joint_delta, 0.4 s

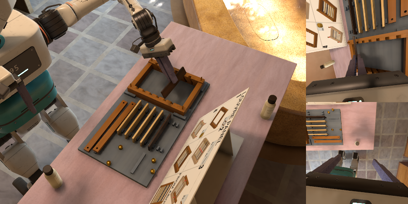R joints 151 30 -112 95 -38 99 -120, 349 -129 332, 0 0 -100, 0 -100 0, 128. L joints 125 89 -116 119 78 -70 -51, 477 424 114, 53 1 -85, -84 -14 -52, 6. Torso joints 240. Base. Camera 957 -227 1023, -41 45 -79, 77 64 -3

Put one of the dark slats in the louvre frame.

R501500500501500500501500 L470559487513449562471494 B500500500
